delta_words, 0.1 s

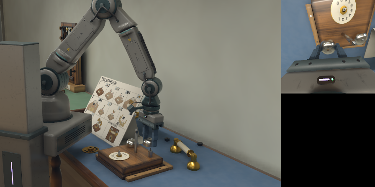R 47 495 1283, -1 100 0, -53 -1 85, 52. Base. Camera 606, 0 23 97, 100 -2 0

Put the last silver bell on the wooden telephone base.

R right 3 down 15 near 1 close 10 B500500500
